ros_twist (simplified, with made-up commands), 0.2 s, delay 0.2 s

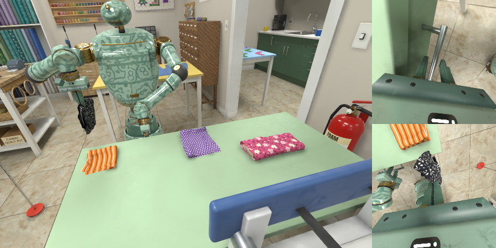R 509 -217 1007, 0 0 -100, -1 -100 0, 3. L 534 47 724, 42 1 -91, -91 -1 -42, 29. Base. Camera 1382 90 1338, -84 18 -51, 23 97 -5

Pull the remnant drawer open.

right_twist: {linear: {x: 0.000, y: 0.000, z: 0.000}, angular: {x: 0.00, y: 0.00, z: 0.00}}
right_gripper: {position: 0.004}
left_twist: {linear: {x: 0.002, y: 0.000, z: 0.001}, angular: {x: -0.02, y: -0.01, z: 0.00}}
left_gripper: {position: 0.000}
cmd_vel: {linear: {x: 0.000, y: 0.000}, angular: {z: 0.00}}
